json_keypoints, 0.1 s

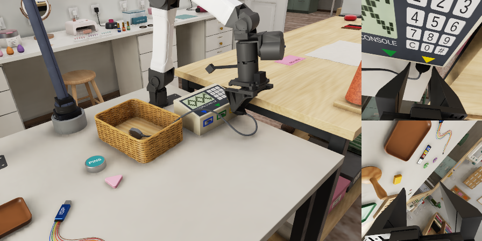R 291 -324 126, 78 16 -61, 28 78 56, 75. L 331 416 53, 15 1 -99, -5 100 0, 48. Camera 844 -187 448, -70 52 -49, 61 79 -4
{"right": {"points": [197.8, -343.4, 198.8, 277.8, -361.4, 99.2, 304.0, -287.0, 152.1]}, "left": {"points": [312.6, 415.3, 171.9, 328.8, 450.1, 53.2, 332.4, 382.1, 53.3]}}

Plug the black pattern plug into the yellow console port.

{"right": {"points": [197.8, -343.4, 198.8, 277.8, -361.4, 99.2, 304.0, -287.0, 152.0]}, "left": {"points": [316.7, 416.9, 198.6, 333.6, 452.0, 80.1, 337.2, 384.0, 80.1]}}
